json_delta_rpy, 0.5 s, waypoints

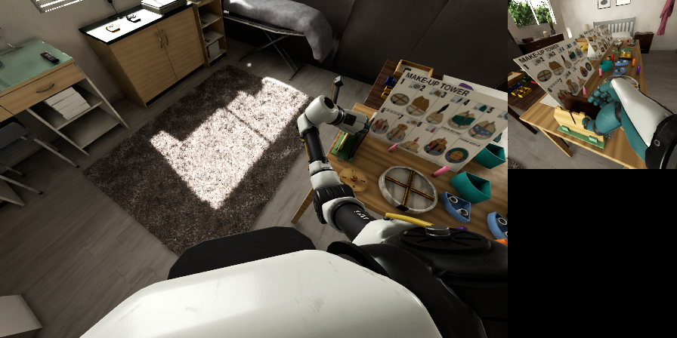R 510 -512 198, 45 -55 -70, -67 -73 14, 36, tips 15 22 124, 21 72 126, 4 73 125, -12 73 122, -28 75 109. Base. Head -11 59. Camera 60 -18 721, 51 -10 -86, -19 -98 0

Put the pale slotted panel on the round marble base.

{"arm": {"position": {"x": 25.9, "y": -35.3, "z": -59.2}, "rotation": {"roll": -0.5, "pitch": 0.2, "yaw": -0.1}, "thumb": {"thumb_x": 0.1, "thumb_y": -0.3, "thumb_z": 0.0}, "index": {"index_x": 0.0, "index_y": -0.1, "index_z": 0.0}, "middle": {"middle_x": 0.0, "middle_y": -0.1, "middle_z": 0.0}, "ring": {"ring_x": 0.0, "ring_y": -0.3, "ring_z": 0.0}, "little": {"little_x": 0.0, "little_y": -0.2, "little_z": 0.0}}}
